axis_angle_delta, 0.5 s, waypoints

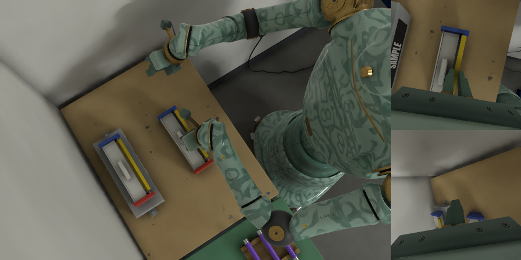R 587 -250 1024, 58 -1 -82, -78 -32 -54, 0. L 504 -61 922, 24 -30 -92, -92 -37 -11, 10. Base. Camera 543 221 2206, -4 -22 -97, -98 21 -1

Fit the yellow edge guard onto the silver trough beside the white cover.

right position: 0.0 0.0 0.0; gripper: 0.0
left position: -0.2 -0.1 -0.2; rotation: 0.49 -0.87 0.00 2.5; gripper: 0.7
base: 0.0 0.0 0.0
